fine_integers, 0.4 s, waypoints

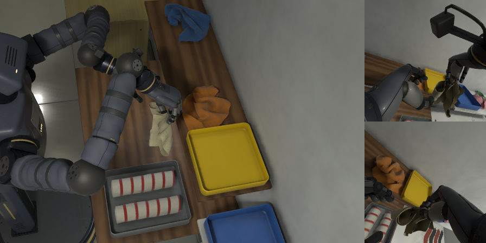R 532 -193 1422, 4 -25 -97, 98 -19 8, 0, tips 14 39 125, 21 52 126, 3 51 126, -13 47 122, -28 49 109. L 489 -98 1409, 34 -83 -44, -94 -30 -16, 46, tips 15 -16 125, 21 -78 125, 4 -78 125, -13 -78 121, -28 -80 109. Base. Camera 297 -818 2424, 23 50 -84, 96 -23 12
53217,-19251,142204,22570,18496,-1928,0,1431,3900,12548,2094,5241,12619,337,5076,12619,-1273,4697,12188,-2766,4878,10927,48901,-9798,140852,17973,-14483,12609,4647,1536,-1625,12453,2097,-7756,12527,406,-7789,12516,-1272,-7808,12150,-2782,-7993,10914,0,0,0

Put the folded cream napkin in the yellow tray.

53217,-19258,142199,22568,18497,-1930,0,1577,5267,12125,2027,4283,12299,395,4646,12412,-1273,4692,12188,-2772,4872,10927,49784,-14167,139388,19509,-13845,13062,4855,1520,-1620,12452,2102,-7775,12524,409,-7803,12513,-1278,-7867,12144,-2782,-8093,10914,5,0,0
